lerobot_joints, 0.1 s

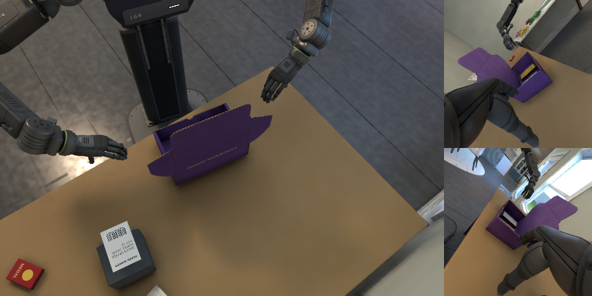R joints 34 75 -47 107 117 -56 -73, 434 -268 142, 13 16 -98, 12 98 17, 81, tips 13 -9 104, 18 87 105, 3 87 105, -11 88 102, -23 87 86. L joints 54 85 -74 116 121 -41 -70, 407 267 142, 14 -14 -98, -24 95 -18, 81, tips 13 9 104, 17 -83 106, 3 -87 106, -11 -88 102, -23 -84 88. Torso joints 736. Base. Camera 970 -151 1038, -43 19 -88, 38 92 1
{"right_j1.pos": 34.3, "right_j2.pos": 74.9, "right_j3.pos": -46.7, "right_j4.pos": 107.0, "right_j5.pos": 116.5, "right_j6.pos": -55.5, "right_j7.pos": -72.8, "right_grip.pos": 100, "right_thumb_x.pos": 12.6, "right_thumb_y.pos": -8.7, "right_thumb_z.pos": 103.8, "right_index_x.pos": 17.6, "right_index_y.pos": 86.7, "right_index_z.pos": 105.0, "right_middle_x.pos": 3.1, "right_middle_y.pos": 87.4, "right_middle_z.pos": 105.4, "right_ring_x.pos": -10.7, "right_ring_y.pos": 87.6, "right_ring_z.pos": 102.1, "right_little_x.pos": -23.2, "right_little_y.pos": 86.6, "right_little_z.pos": 86.5, "left_j1.pos": 53.6, "left_j2.pos": 85.0, "left_j3.pos": -74.0, "left_j4.pos": 116.1, "left_j5.pos": 120.9, "left_j6.pos": -40.5, "left_j7.pos": -70.3, "left_grip.pos": 100, "left_thumb_x.pos": 12.7, "left_thumb_y.pos": 8.7, "left_thumb_z.pos": 103.8, "left_index_x.pos": 17.4, "left_index_y.pos": -83.4, "left_index_z.pos": 106.0, "left_middle_x.pos": 3.1, "left_middle_y.pos": -87.4, "left_middle_z.pos": 105.6, "left_ring_x.pos": -10.7, "left_ring_y.pos": -87.7, "left_ring_z.pos": 102.3, "left_little_x.pos": -23.1, "left_little_y.pos": -83.6, "left_little_z.pos": 88.0, "t1.pos": 735.8, "forward.pos": 0.0, "left.pos": 0.0, "turn_left.pos": 0.0}

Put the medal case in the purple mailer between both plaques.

{"right_j1.pos": 34.2, "right_j2.pos": 74.8, "right_j3.pos": -46.7, "right_j4.pos": 106.8, "right_j5.pos": 116.6, "right_j6.pos": -55.6, "right_j7.pos": -73.0, "right_grip.pos": 100, "right_thumb_x.pos": 12.6, "right_thumb_y.pos": -8.1, "right_thumb_z.pos": 104.4, "right_index_x.pos": 17.6, "right_index_y.pos": 87.2, "right_index_z.pos": 105.2, "right_middle_x.pos": 3.1, "right_middle_y.pos": 87.6, "right_middle_z.pos": 105.4, "right_ring_x.pos": -10.7, "right_ring_y.pos": 87.8, "right_ring_z.pos": 102.1, "right_little_x.pos": -23.2, "right_little_y.pos": 86.7, "right_little_z.pos": 86.5, "left_j1.pos": 53.7, "left_j2.pos": 84.7, "left_j3.pos": -74.0, "left_j4.pos": 116.0, "left_j5.pos": 120.6, "left_j6.pos": -40.6, "left_j7.pos": -69.9, "left_grip.pos": 100, "left_thumb_x.pos": 12.9, "left_thumb_y.pos": 8.8, "left_thumb_z.pos": 103.5, "left_index_x.pos": 17.6, "left_index_y.pos": -86.9, "left_index_z.pos": 104.7, "left_middle_x.pos": 3.1, "left_middle_y.pos": -87.6, "left_middle_z.pos": 105.6, "left_ring_x.pos": -10.6, "left_ring_y.pos": -87.2, "left_ring_z.pos": 102.2, "left_little_x.pos": -23.7, "left_little_y.pos": -86.3, "left_little_z.pos": 86.0, "t1.pos": 735.8, "forward.pos": 1.1, "left.pos": -2.3, "turn_left.pos": 0.2}
